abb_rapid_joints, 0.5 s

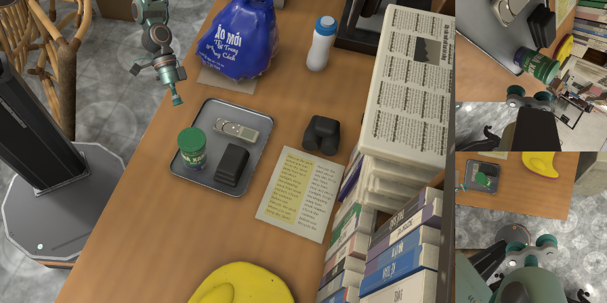R joints 144 13 70 94 57 -47 117, 479 8 587, 11 28 -95, 93 -38 0, 40. L joints -14 97 93 117 -66 4 -23, 243 517 140, 82 -8 -57, 57 -6 82, 40. Torso joints 789. Camera 876 384 989, -45 20 -87, 44 90 -2
T_ROB_R: MoveAbsJ [144.1,12.7,70.2,93.8,56.6,-46.9,116.9], vmax, fine, tool0;
T_ROB_R: g_MoveTo 40.0;
T_ROB_L: MoveAbsJ [-14.2,96.5,92.8,117.2,-66.4,4.0,-22.6], vmax, fine, tool0;
T_ROB_L: g_MoveTo 40.0;
Set_torso [788.5];

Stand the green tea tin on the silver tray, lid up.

Stop;
